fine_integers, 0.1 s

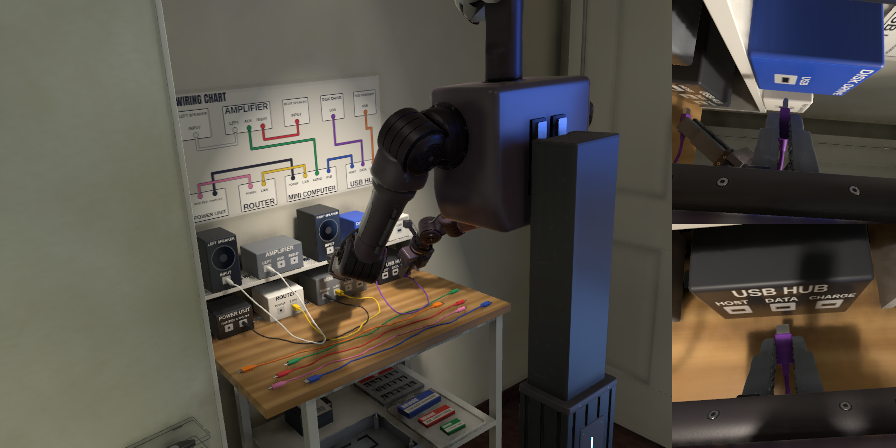R 629 -210 892, 59 1 -81, 2 -100 0, 15. L 629 -94 1021, 56 -83 0, 0 0 100, 8. Base. Camera -699 907 1565, 81 -53 -27, -56 -82 -7
62872,-21032,89203,-29786,-325,-9783,1467,62911,-9436,102107,15246,4632,4643,779,0,0,0

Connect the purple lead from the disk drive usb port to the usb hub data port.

63098,-20807,89176,-29791,-328,-9784,16,62870,-9339,102076,15250,4630,4638,0,0,-5,0
